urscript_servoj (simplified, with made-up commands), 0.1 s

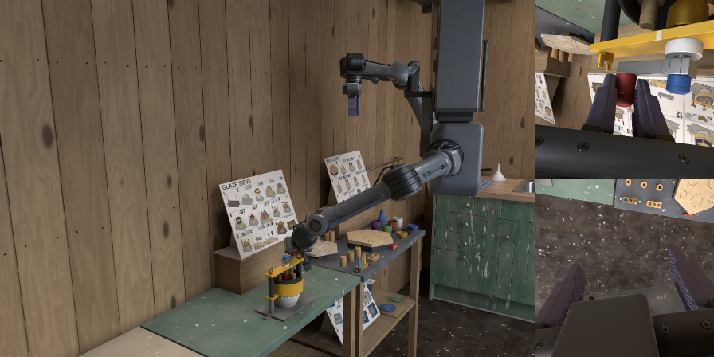R joints 157 -1 -141 69 79 104 -64, 392 5 693, 0 0 -100, 0 -100 0, 94. L joints 86 70 -117 81 -12 43 58, 560 373 203, 38 -76 -53, 90 43 3, 21. Torso joints 754. Base. Camera 151 1917 774, 31 -93 -18, -95 -31 -2
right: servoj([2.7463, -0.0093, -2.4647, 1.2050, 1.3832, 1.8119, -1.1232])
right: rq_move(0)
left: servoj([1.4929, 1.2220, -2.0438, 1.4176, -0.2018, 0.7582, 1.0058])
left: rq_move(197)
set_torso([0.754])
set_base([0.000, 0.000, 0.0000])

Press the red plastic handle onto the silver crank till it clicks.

right: servoj([2.7463, -0.0098, -2.4653, 1.2050, 1.3843, 1.8115, -1.1227])
left: servoj([1.4647, 1.2181, -2.0238, 1.3925, -0.1775, 0.8036, 1.0380])
left: rq_move(255)
